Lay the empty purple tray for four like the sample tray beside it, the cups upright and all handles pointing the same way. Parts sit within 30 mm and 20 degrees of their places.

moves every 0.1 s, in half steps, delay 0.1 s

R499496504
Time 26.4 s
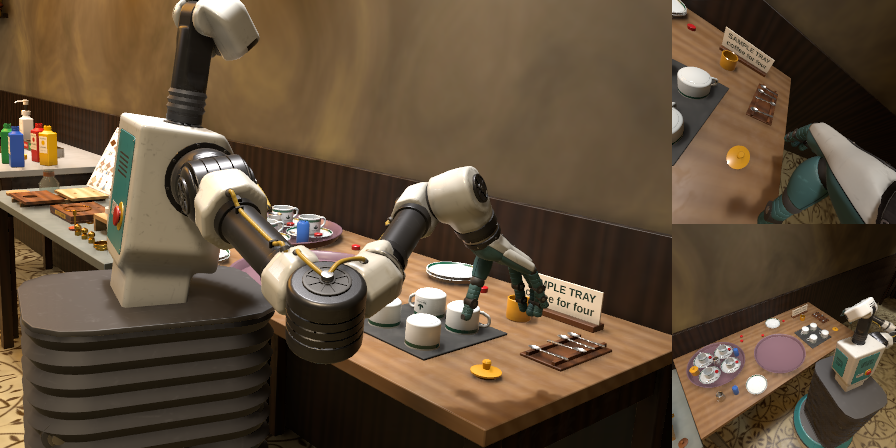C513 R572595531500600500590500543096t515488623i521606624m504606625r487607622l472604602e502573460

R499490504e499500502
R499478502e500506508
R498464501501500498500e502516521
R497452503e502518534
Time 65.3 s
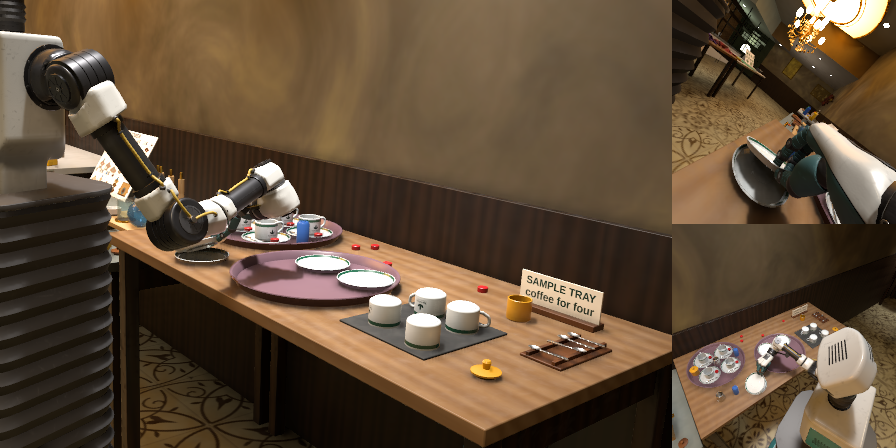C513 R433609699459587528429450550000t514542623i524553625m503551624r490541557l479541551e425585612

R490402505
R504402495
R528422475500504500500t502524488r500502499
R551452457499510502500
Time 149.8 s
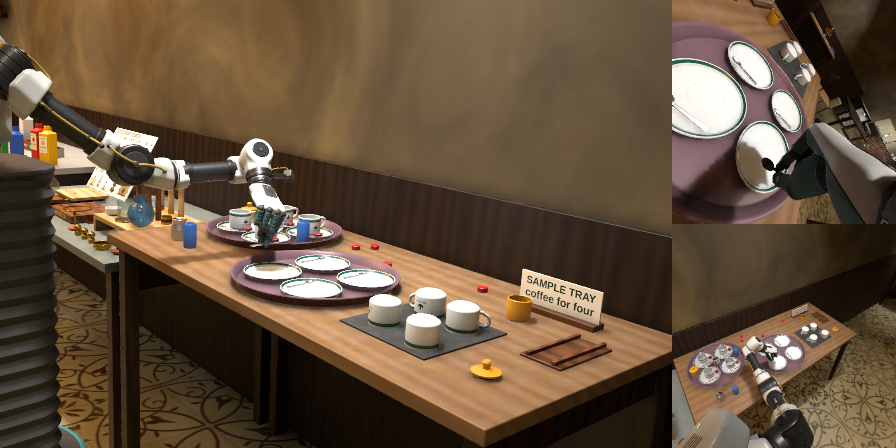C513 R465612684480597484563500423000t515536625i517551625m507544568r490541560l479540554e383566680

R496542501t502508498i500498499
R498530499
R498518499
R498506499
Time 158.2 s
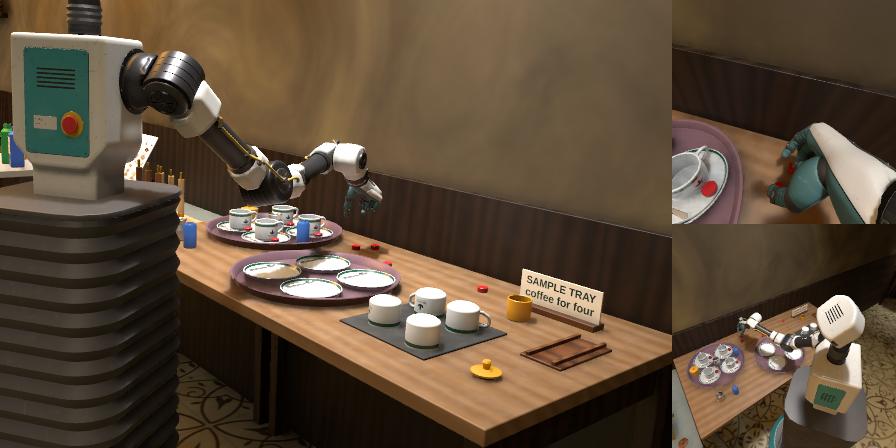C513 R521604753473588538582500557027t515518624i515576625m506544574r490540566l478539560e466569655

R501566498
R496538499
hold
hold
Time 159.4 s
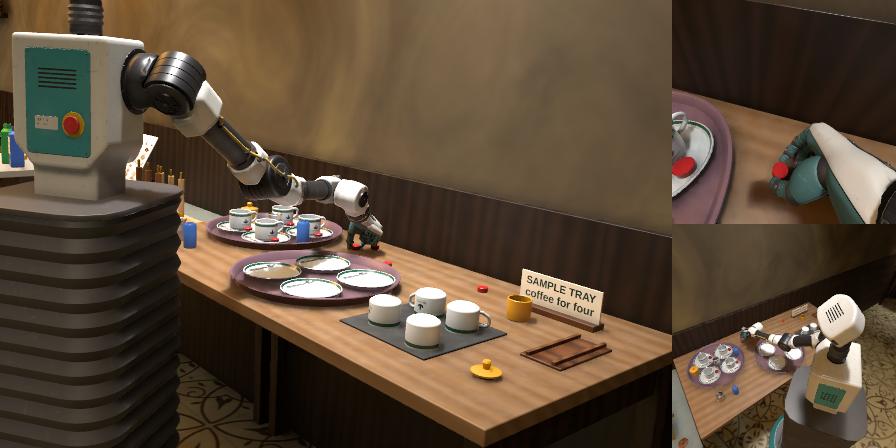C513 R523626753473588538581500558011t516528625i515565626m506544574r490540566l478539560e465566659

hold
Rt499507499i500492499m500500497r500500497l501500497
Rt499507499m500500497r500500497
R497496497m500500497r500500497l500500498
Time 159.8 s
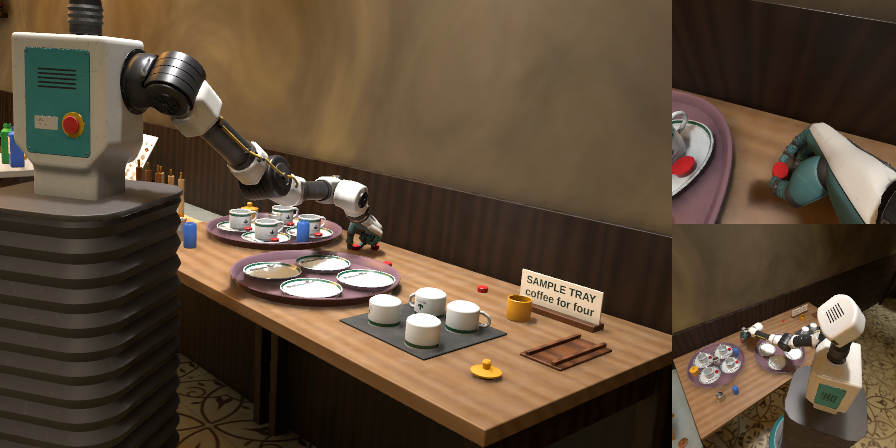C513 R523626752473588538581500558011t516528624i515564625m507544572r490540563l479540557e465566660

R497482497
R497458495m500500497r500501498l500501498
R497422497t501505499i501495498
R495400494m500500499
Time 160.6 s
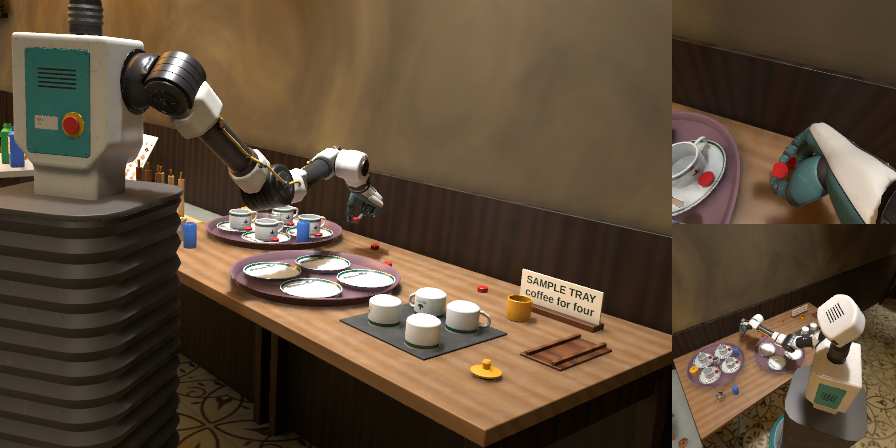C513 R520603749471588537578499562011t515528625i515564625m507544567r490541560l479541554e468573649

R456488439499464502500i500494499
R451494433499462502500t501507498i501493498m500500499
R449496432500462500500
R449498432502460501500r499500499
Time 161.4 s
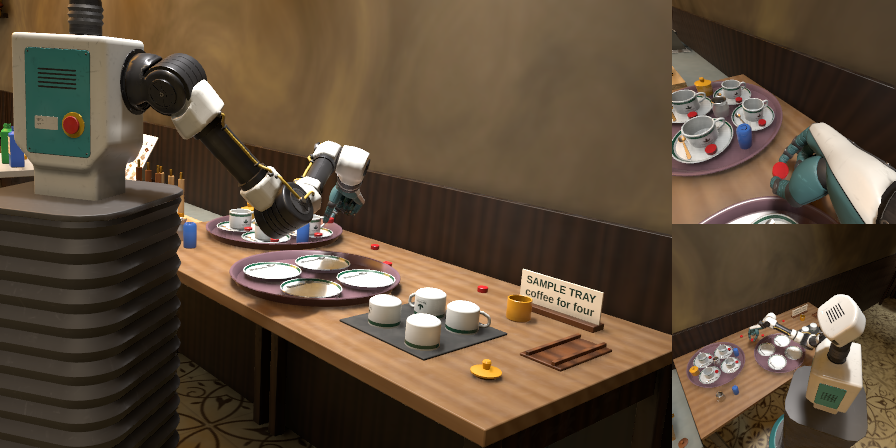C513 R502601723457589518538500592010t516529624i515564625m507544567r490541559l479541554e479577621

R451496433499462502500
R449498434499462502500
R451498435500462500500
R451498435500460500500
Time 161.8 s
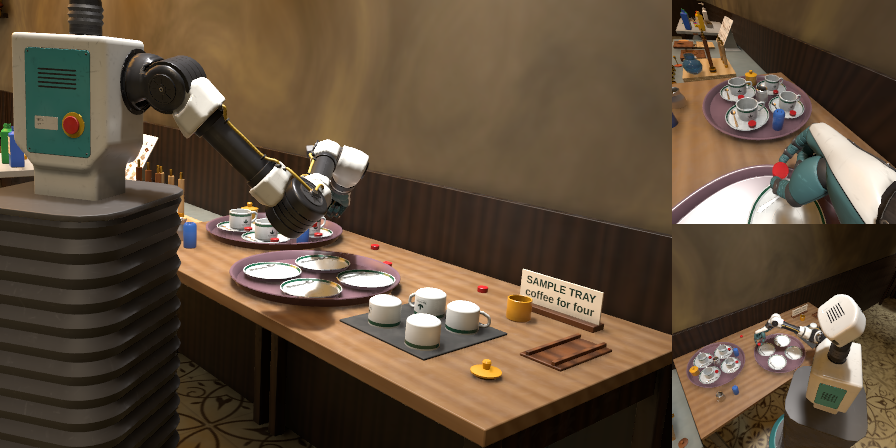C513 R491601709454589505512500599010t516529624i515564625m507544567r490541559l479541554e486571607

R451496435499462502500
R451496435499462502500
R451496435501462502500
R451498435501462502500
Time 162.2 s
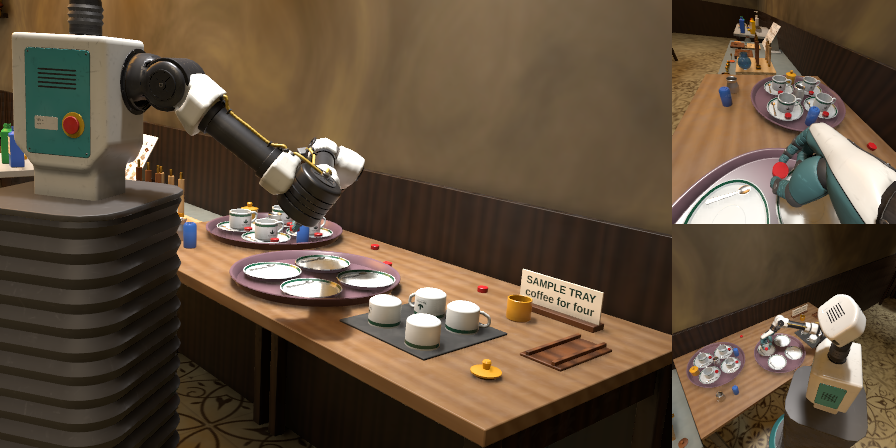C513 R481601694454589492483501599010t516529624i515564625m507544567r490541559l479541554e492562596

R451498435500462500500
R450498437500462500500
R452500439500464500500
R455504442499466502500
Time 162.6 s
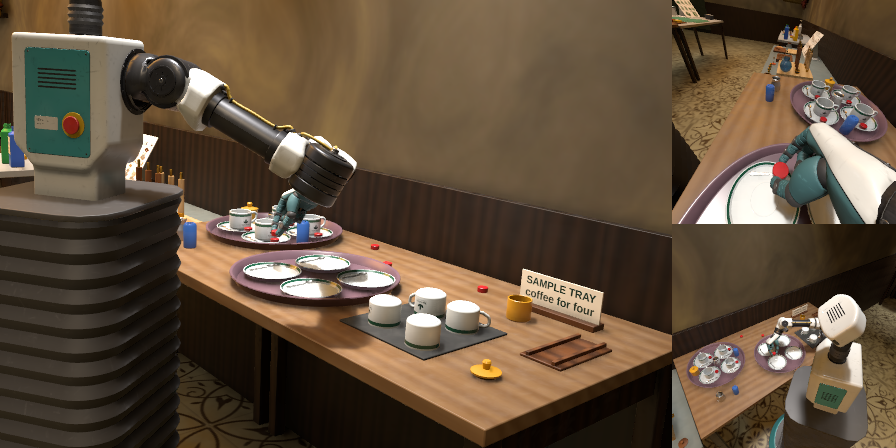C513 R469602678459589479454500589010t516529624i515564625m507544567r490541559l479541554e498548588

R462516453498472501500
R471532464498480499500t500506499i500494499
R481552480500488500500t500505499i500495499
R490564491500494500500r500500501
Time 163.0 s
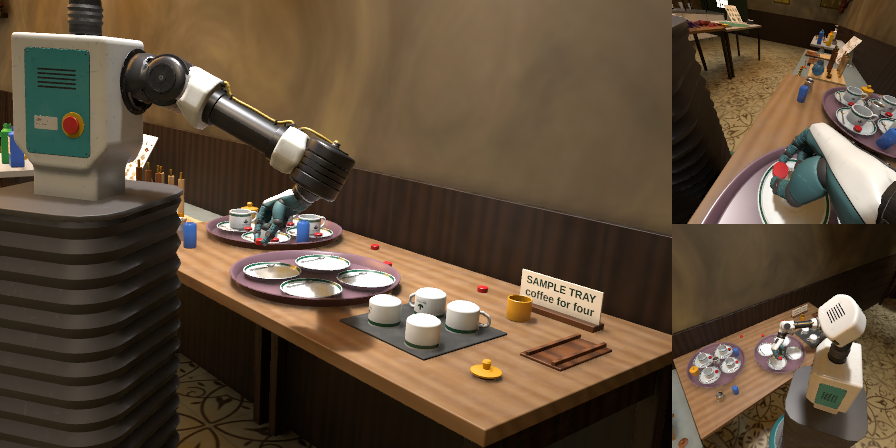C513 R463605669463588471439500579010t515529624i515564625m507544567r490541559l479541554e497550586

R494566498t501505499m500500501
R496562501
R498546501
R499528502
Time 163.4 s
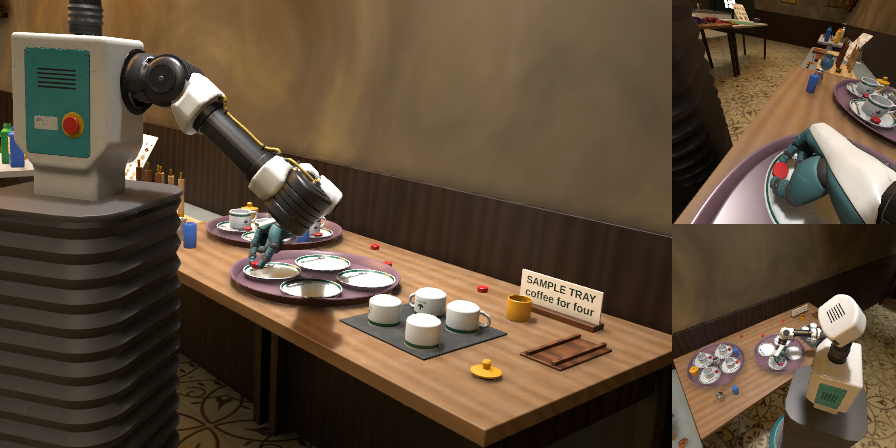C513 R462619667463588470437500578011t516529624i515564626m507544567r490541560l479541554e486567586

R500510500
R498502499
hold
hold
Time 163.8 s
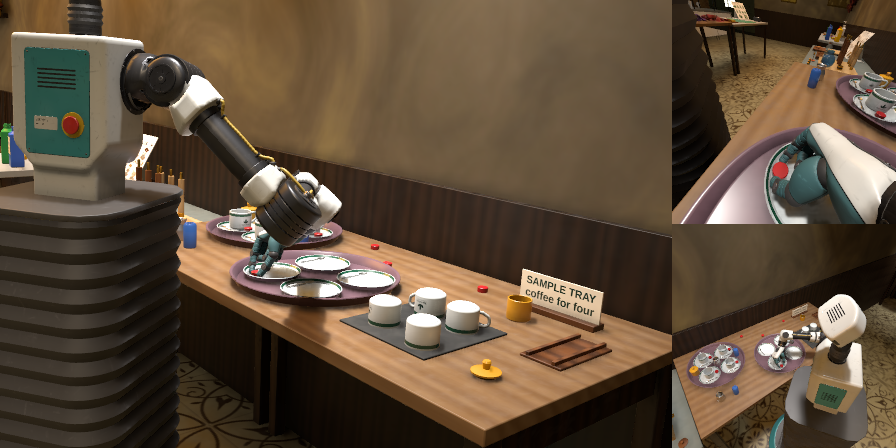C513 R462623667464588471437500578011t516529624i515564625m507544568r490541560l479541554e483571587

Rt500503500i500497500
Rt499500500i500500501
Rt500498500i500502500
Rt500496500i500505500
Rt500495499i500507499m500500502r500500502l500499501
Rt499494500i500508500m500499503r500499503l500499503
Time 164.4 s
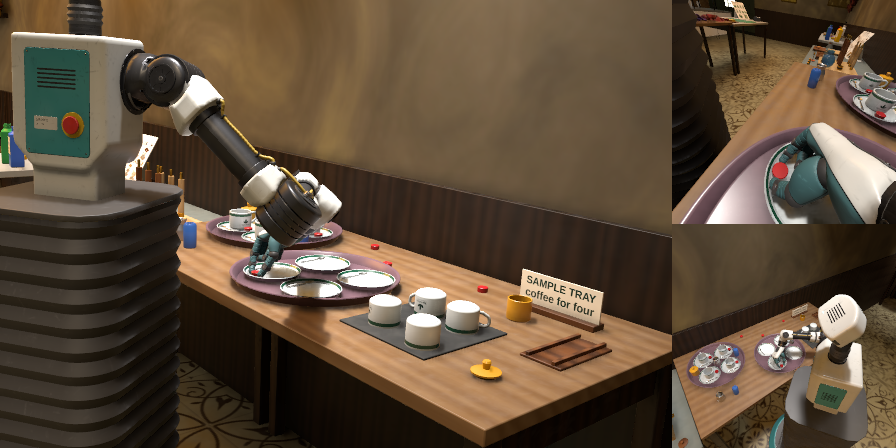C513 R462623667464588471437500578014t516526625i515566626m507544568r490541560l479541554e483571587

Rm500499504r500499504l500499504
Rt498496500i499505500m499500504r500499503
R499488502t498496500r500500502
R501466504i499502500m500500502r500500502l501500501
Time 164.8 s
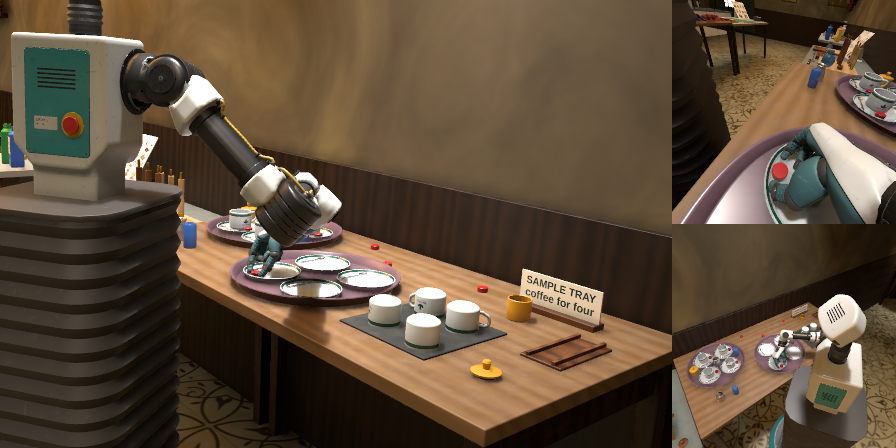C513 R462623667464588470437500578020t516523624i515572625m507543572r490540564l478539558e483571587

R503438505t500503500i500498500m500500501
R503412505t501508499i501493499m500500498r500500499l501500499
R512408510501502498500t501506499i501495499m500500498
R532426520502508494500t501500500i500499500m500500499r500500499l500500499
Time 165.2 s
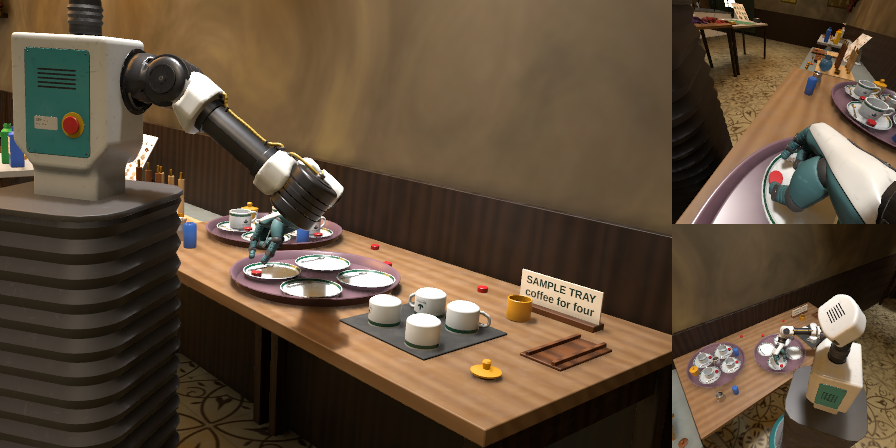C513 R463612668464588470437500578019t515523624i515572625m506543573r490540565l479539559e491559586

R557458534505514491500t500493501i500505501m500500502r500500501l500500501
R578480545506518487500t500492501i500506501r500500502l500500502
R591492551507520485500
R595496552507520483500
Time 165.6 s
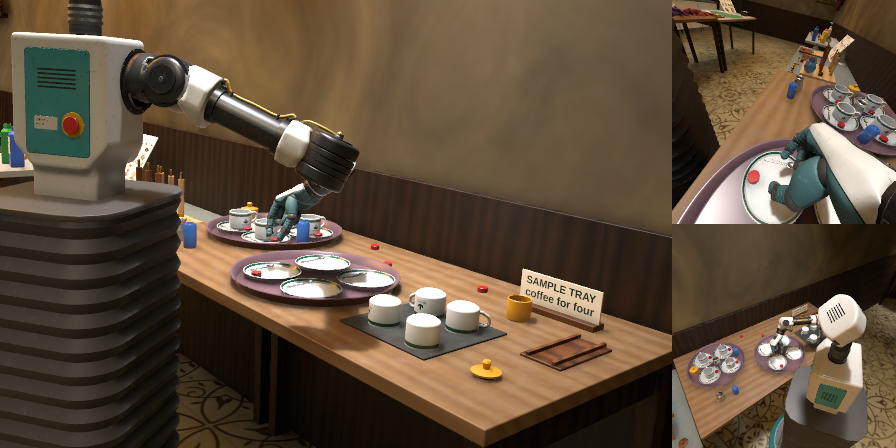C513 R477602676468592477446502584024t515520624i516574625m506543574r490540566l479539559e499547590

R593498553507520483500
R593498553505520483500
R593498553505520483500
R594498554507520483500
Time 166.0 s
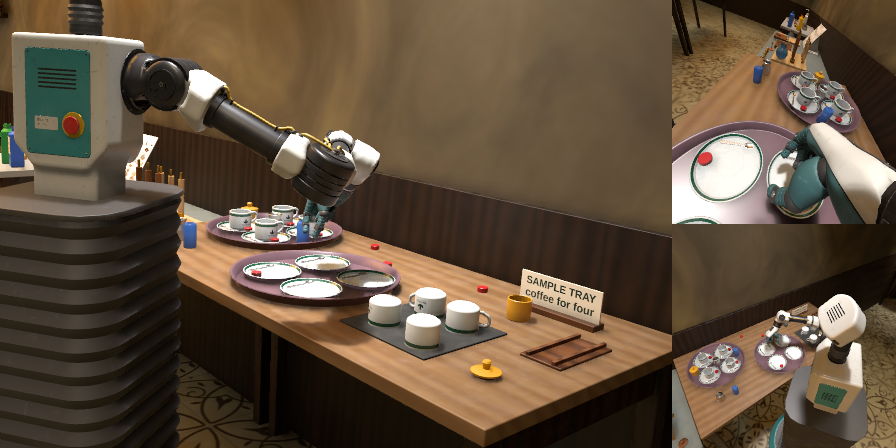C513 R495602686475596485457503590026t515518624i516575626m506543574r490540566l479539560e497554596

R593498551507520483500
R591498551506520481500
R593496551506520481500
R593496553508522481500
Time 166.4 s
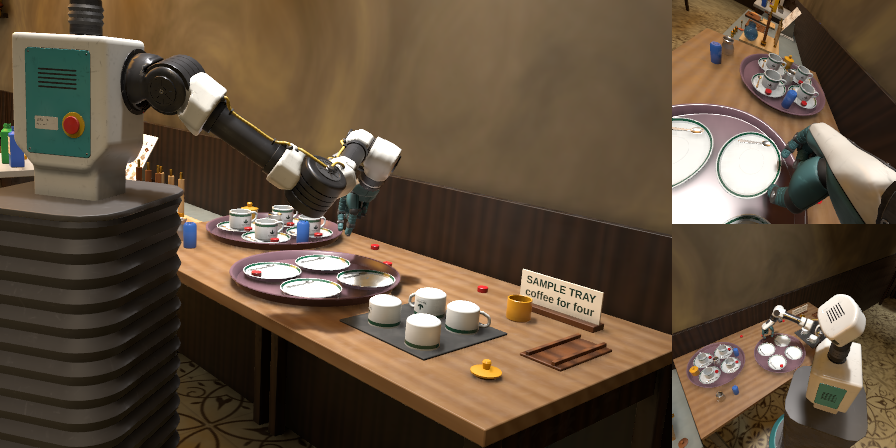C513 R515602697485598492471503596026t515518624i516575626m506543574r490540566l479539560e494561609

R589500552507520483500
R582506546505518483500
R566520537505514485500
R544540526503510489500
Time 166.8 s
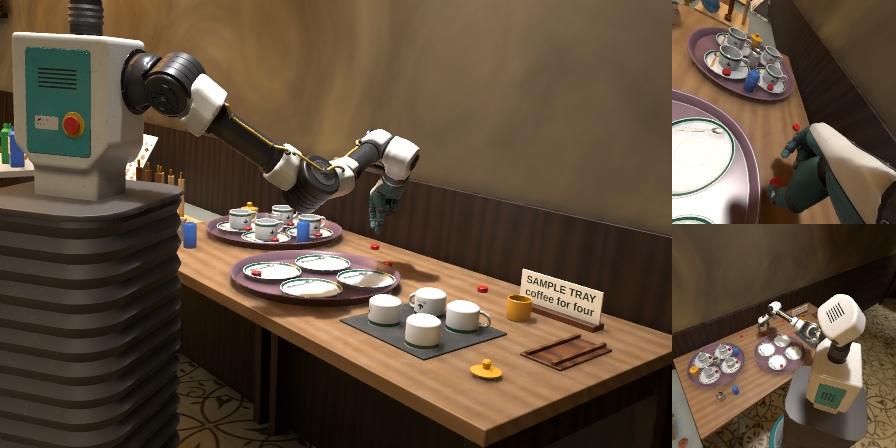C513 R535602708494600498486501599026t515518624i516575626m506543574r490540566l479539560e490562626

R525560514502506492500
R509574505
R498562499
R496530499
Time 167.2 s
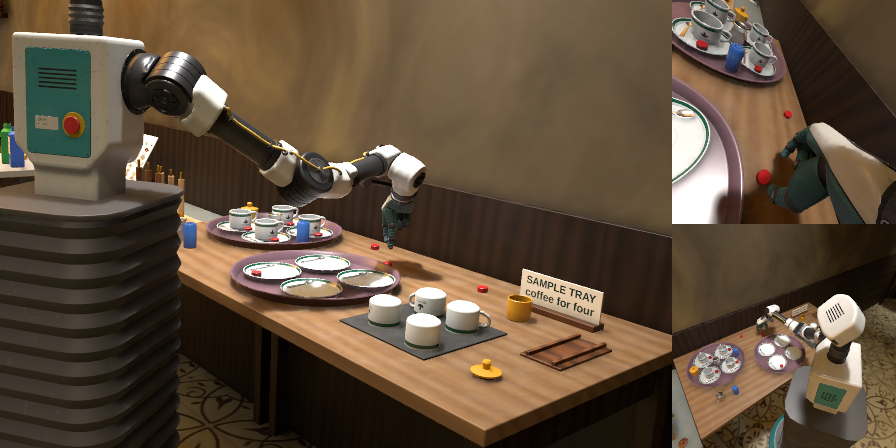C513 R542617712499600500491500600026t515518624i516575626m506543574r490540566l479539560e486563637

hold
hold
hold
hold
R495516494
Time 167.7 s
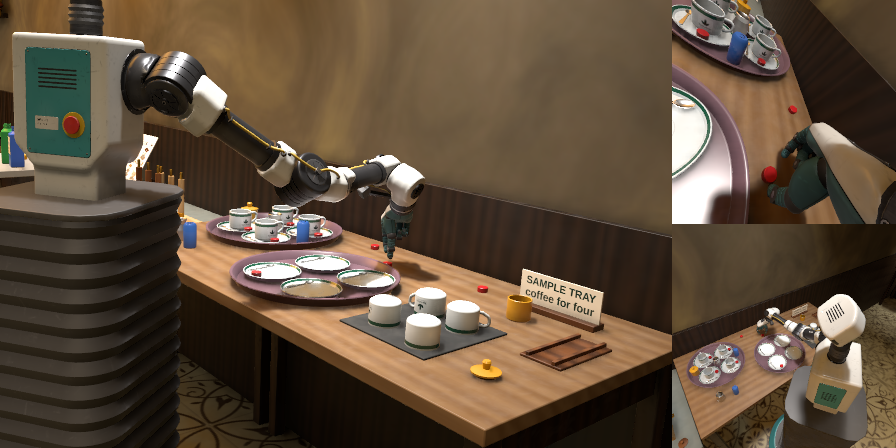C513 R542619712500600500491500600026t515518624i516575626m506543574r490540566l479539560e486563637

R494536492t500507500i500494500
R494536494t500513500i500488500
R495520496t500512500i500488500
R497506497t499511500i500488500
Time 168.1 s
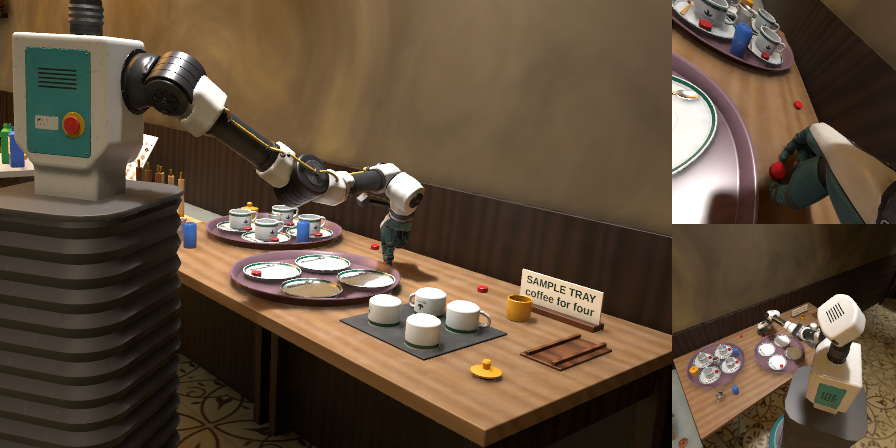C513 R542626711500600500491500600014t515527625i516567626m506543574r490540566l479539560e485563638

Rt500502499i500497499r500500499
Rt500504498i500495498m500500497r500500497l500500497
Rt501504498
Rt501509498i501491498m500500497r500500497
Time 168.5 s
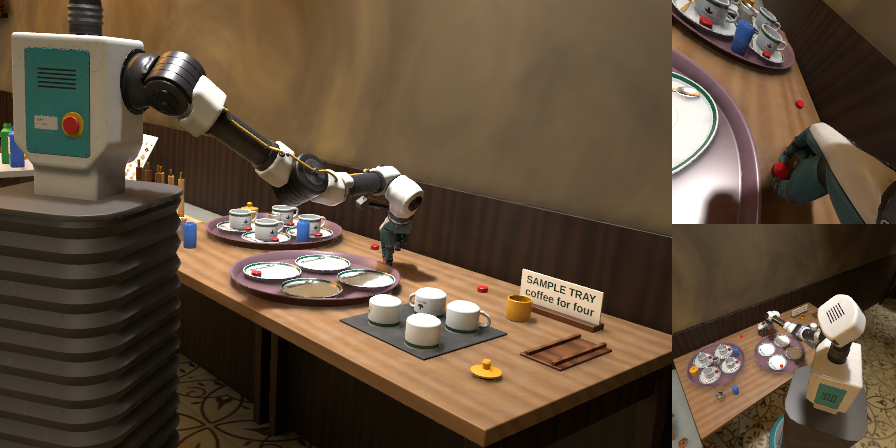C513 R542626711500600500491500600011t515528624i515565626m506543573r490540565l479539559e485563639

R497498497m500500497r500500497l501501498
R497494497
R497478495m500500497r500501498l501501498
R499456496
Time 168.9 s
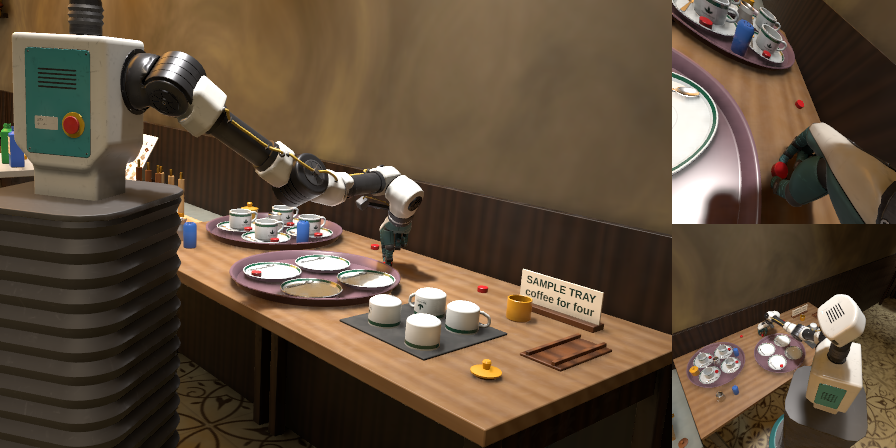C513 R542626711500600500491500600010t515529624i515564626m506544569r490540561l479540555e485563639

R499424496
R495402496m500501499r500501498l500500499
R481400492500496500500
R464420487502490501500
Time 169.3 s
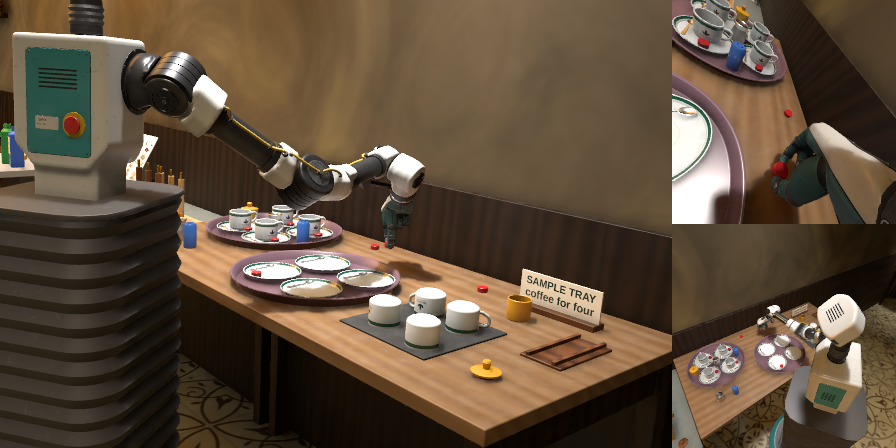C513 R542610711500600500491500600010t515529624i515564626m507544567r490541560l479541554e488563633

R439450475500480500500
R418474467500474500500
R405490461500470500500
R398494458499466502500
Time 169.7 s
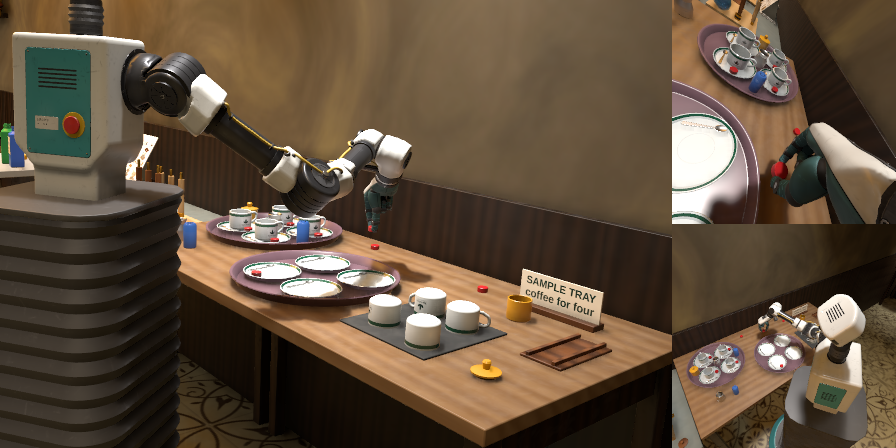C513 R528601705501600500476500597010t515529624i515564626m507545567r490541559l479541554e491564620

R395496460499464502500
R397498460499466502500
R397502460499466502500
R407506463501468502500
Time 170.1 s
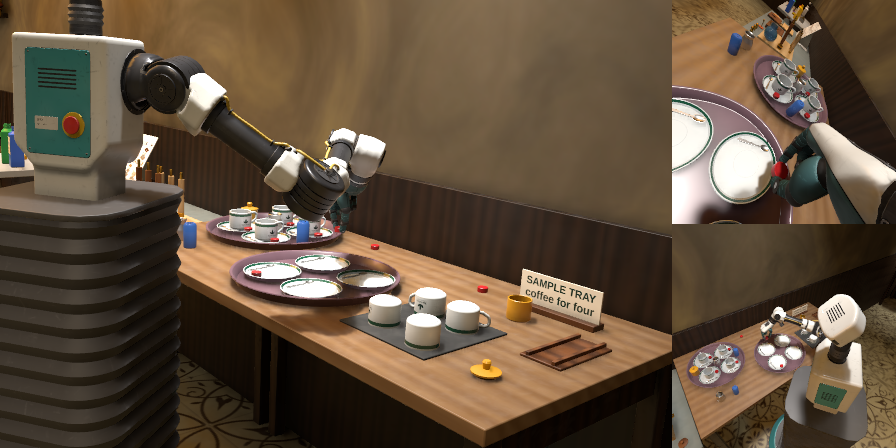C513 R506601697501600500453501588010t515529624i515564626m507545567r490541559l479541554e493562604

R423518470501474502500
R442532478500482500500
R464552487500488500500
R483564495
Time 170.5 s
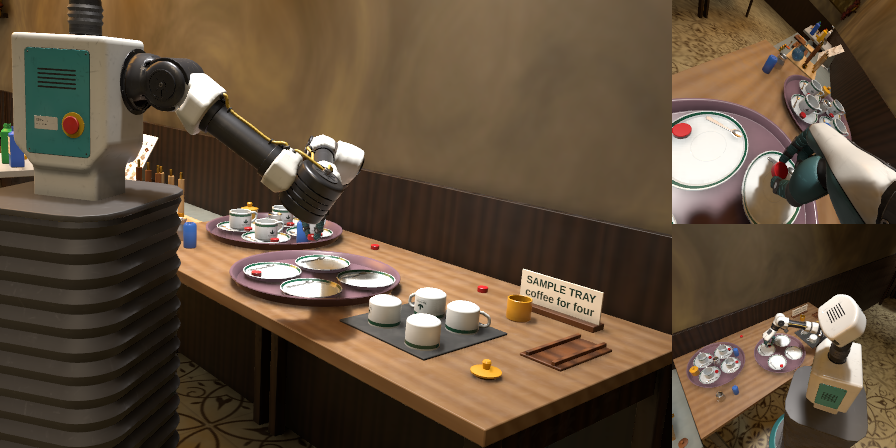C513 R492606691501600500438500579010t515529624i515564626m507545567r490541559l479541554e493562596

R492568498
R498562499
R498546499500500500500
R498526501t500508499
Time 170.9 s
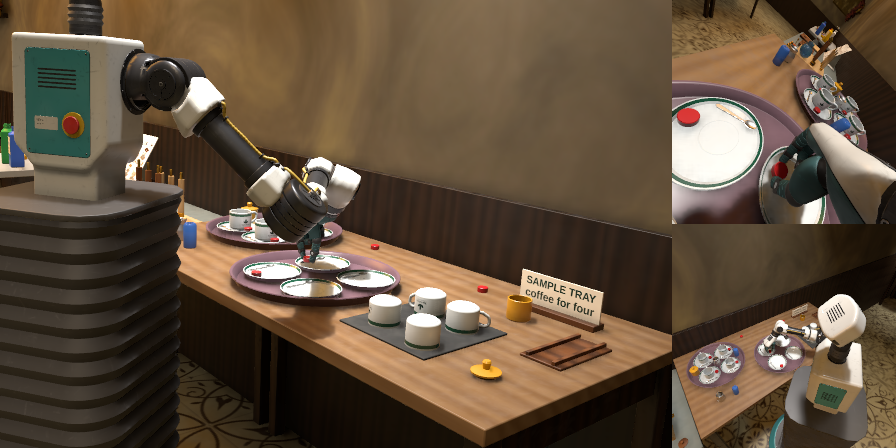C513 R491622690500600500437500578010t515529624i515564626m507545567r490541559l479541554e483573598

R498510501
hold
hold
Rt500506499i501493499
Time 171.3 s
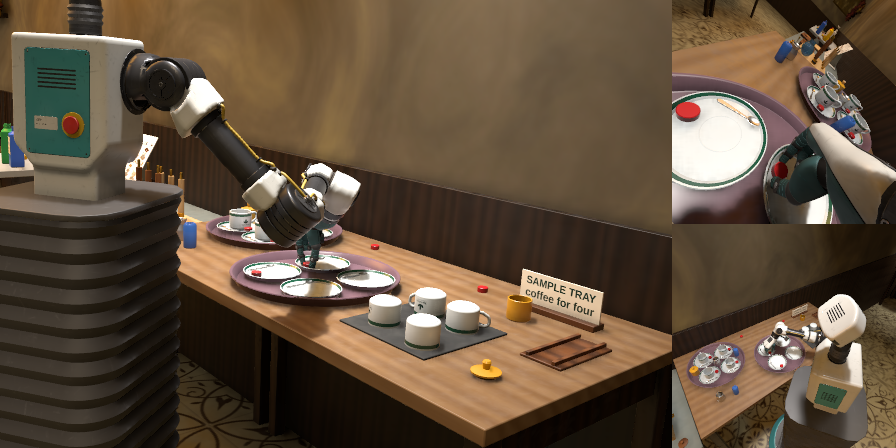C513 R490623691500600500437500578010t515529625i515564626m507545567r490541559l479541554e482574598

Rt500502500i500498500
Rt500499500i500501500
Rt500497500i500503500
Rt500495499i500505499
Rt500493499i500507499m500499503r500500502l500500502
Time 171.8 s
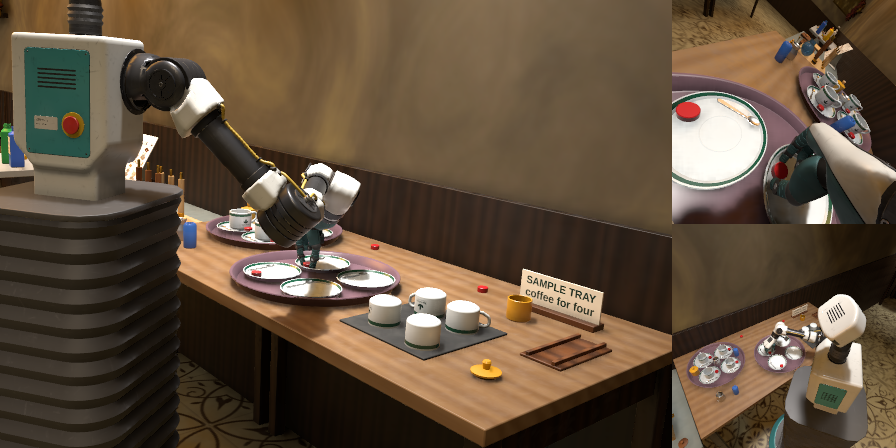C513 R491623691500600500437500578015t515526625i515567626m507545567r490541559l479541554e482574598

Rt500496499m500499505
Ri500502500m500499505
R498494499t500501500m500500504r500500502l500500502
R499476502i500499500
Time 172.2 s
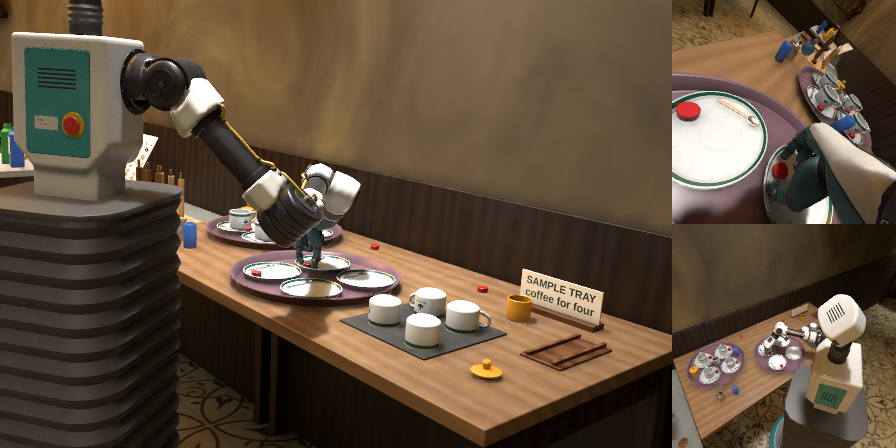C513 R491623691500600500437500578021t515522624i515572625m507543572r490541561l478540556e482574598

R501452502i500499500m500500502r500500502l500500502
R501424502r500500502
R506408502500502500500t500495500i500504500
R525416501501510498500r500500502l500499501
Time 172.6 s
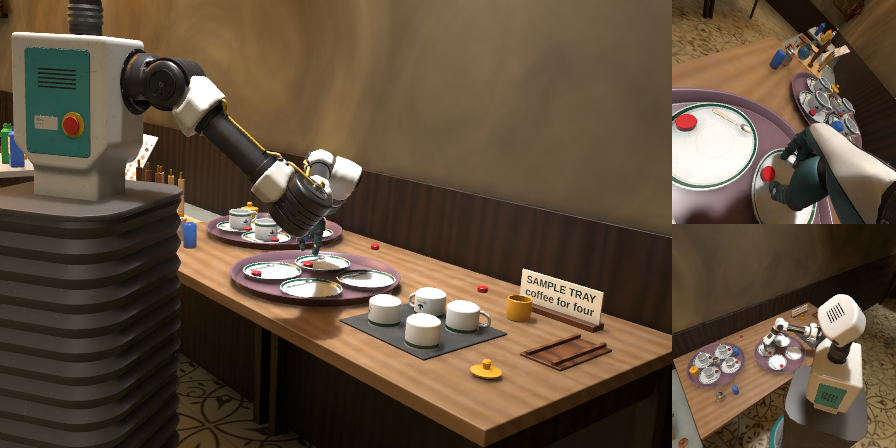C513 R491612691501600500437500578020t515523624i515571625m507543574r490541564l478540558e487568597

R546440501501518496500
R572468503500526494500r500499501
R591488503500532492500r500499501l501500501
R599498503501536490500
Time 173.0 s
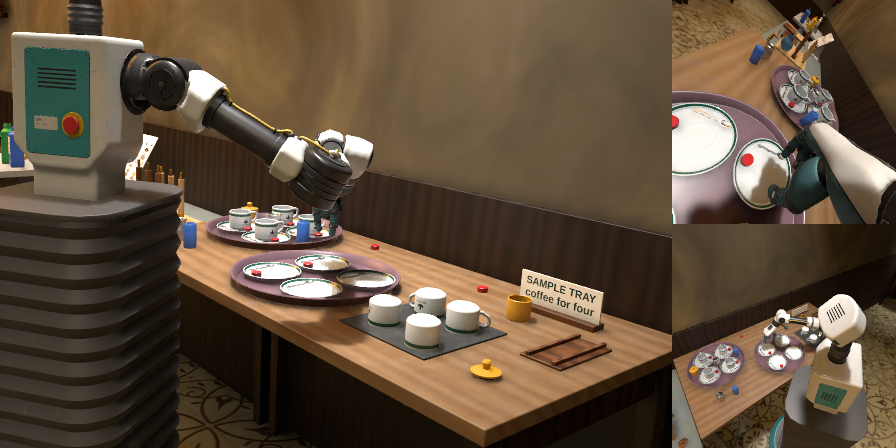C513 R503601691504600500449502586027t515518624i515576625m507543574r490541565l478540559e497554594

R601498504503536489500l501500501
R601496506503536489500
R599496503501536490500
R599498503501538490500
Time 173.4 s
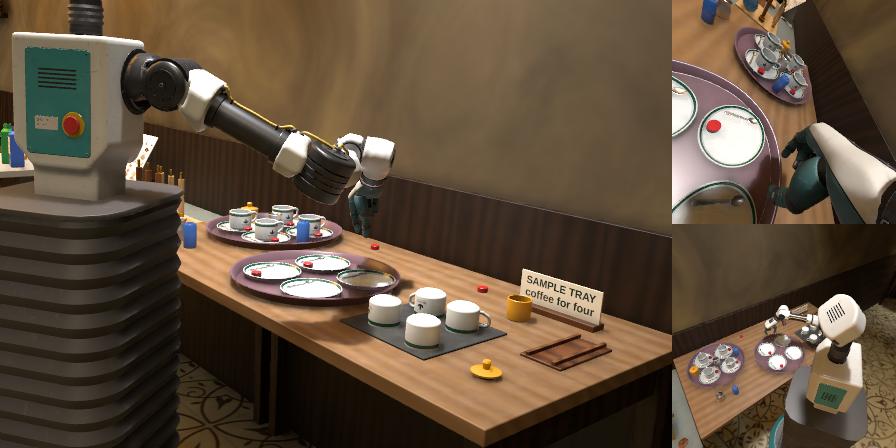C513 R525601692511599500474503597027t515518624i515576625m507543574r490540566l479539560e498552595

R597498504502538488500
R599498505502536488500
R599498505501536490500
R599498505502536488500
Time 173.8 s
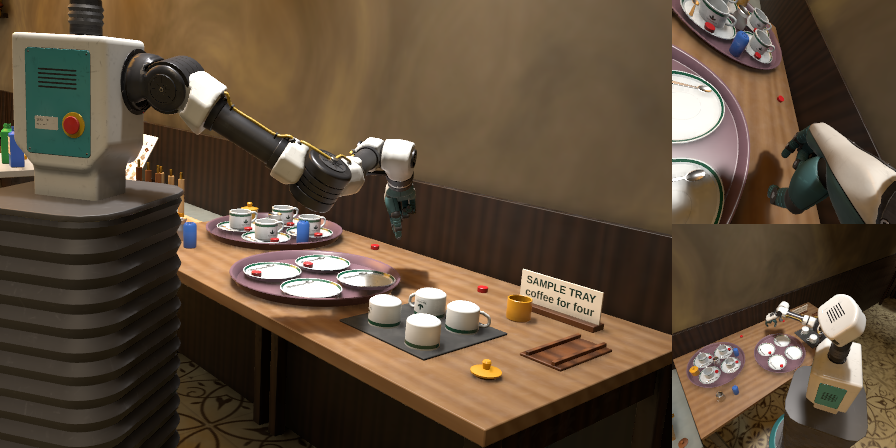C513 R550601693518598496505503600027t515518624i515576625m507543574r490540566l479539560e496558606

R597498504502536488500
R597498504502536488500
R591496505501534490500
R555496504500522492500
